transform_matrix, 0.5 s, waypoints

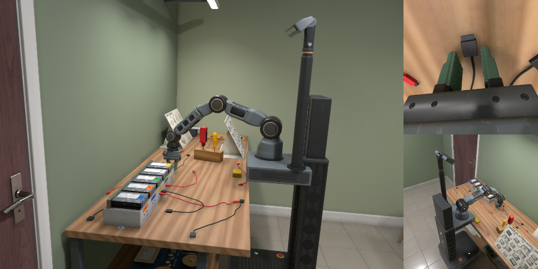R 615 -46 28, 0 17 -99, 100 -3 0, 31. Base. Camera 216 1671 598, 13 -97 -20, -99 -14 3
matrix: 0.027 1.000 0.000 0.615 0.985 -0.027 0.170 -0.046 0.170 -0.004 -0.985 0.028; gripper: 0.031
base: 0.000 0.000 0.000

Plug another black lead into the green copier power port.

matrix: 0.027 1.000 0.002 0.616 0.985 -0.027 0.170 -0.046 0.170 -0.003 -0.985 0.014
